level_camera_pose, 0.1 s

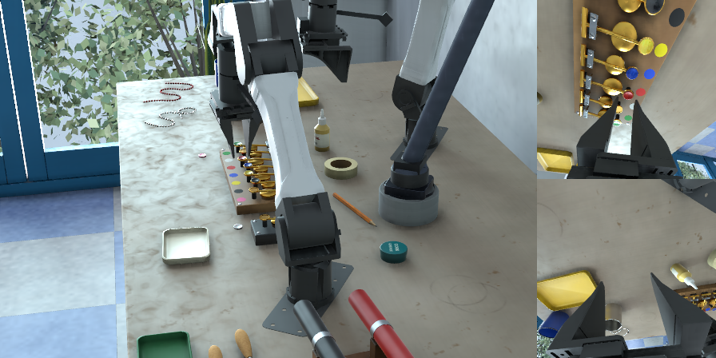R 133 590 1759, -6 100 -2, 17 -1 -98, 75. L -69 659 1516, -2 99 11, -96 0 -26, 26. Camera 705, -1 43 90, 100 3 0
R533647690494600498517499402075 L483665629498599511404500474026

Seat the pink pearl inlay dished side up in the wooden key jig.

L483664629497599511404500474026
